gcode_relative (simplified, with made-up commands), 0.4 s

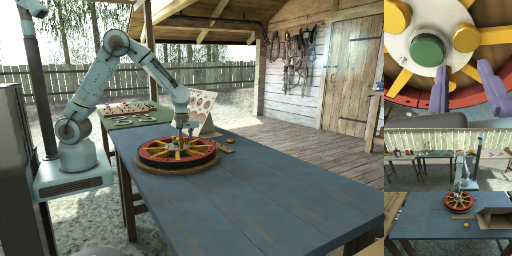R 493 -154 96, -1 0 -100, 96 -26 -1, 34. Base. Camera 98 -1087 413, 42 87 -25, 90 -44 -3

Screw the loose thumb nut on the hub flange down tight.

G91 G1 X6.8 Y-24.1 Z-0.1
M100 (base) 0.0 -0.3 0.0
